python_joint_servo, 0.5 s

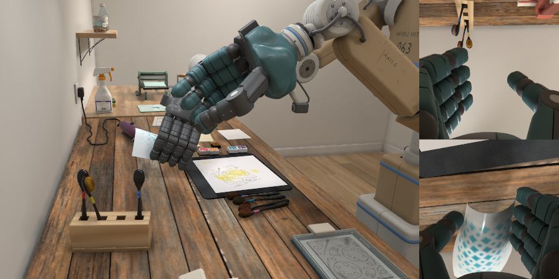R joints 56 5 42 8 -72 -73, 779 -151 69, 39 3 -92, 8 99 7, 80, tips 0 -55 180, 43 50 183, 14 50 183, -14 50 183, -43 50 183. L joints 40 21 93 14 -77 -78, 774 278 292, 81 0 -59, 0 100 0, 60, tips 0 44 180, 43 -42 183, 14 -42 183, -14 -42 183, -43 -42 183. Torso joints 514. Camera 904 857 433, -23 -92 -30, -97 23 3
right.servo_j([0.984, 0.092, 0.739, 0.132, -1.254, -1.276])
right.gripper.move(0.080)
right.move_thumb(0.000, -0.055, 0.180)
right.move_index(0.043, 0.050, 0.183)
right.move_middle(0.014, 0.050, 0.183)
right.move_ring(-0.014, 0.050, 0.183)
right.move_little(-0.043, 0.050, 0.183)
left.servo_j([0.706, 0.366, 1.619, 0.243, -1.337, -1.361])
left.gripper.move(0.060)
left.move_thumb(0.000, 0.044, 0.180)
left.move_index(0.043, -0.042, 0.183)
left.move_middle(0.014, -0.042, 0.183)
left.move_ring(-0.014, -0.042, 0.183)
left.move_little(-0.043, -0.042, 0.183)
torso.move(0.514)

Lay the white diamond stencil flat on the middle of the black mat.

right.servo_j([0.820, 0.032, 1.082, 0.075, -1.570, -1.244])
right.gripper.move(0.078)
right.move_thumb(0.000, -0.054, 0.180)
right.move_index(0.043, 0.049, 0.183)
right.move_middle(0.014, 0.049, 0.183)
right.move_ring(-0.014, 0.049, 0.183)
right.move_little(-0.043, 0.049, 0.183)
left.servo_j([0.706, 0.366, 1.618, 0.242, -1.338, -1.361])
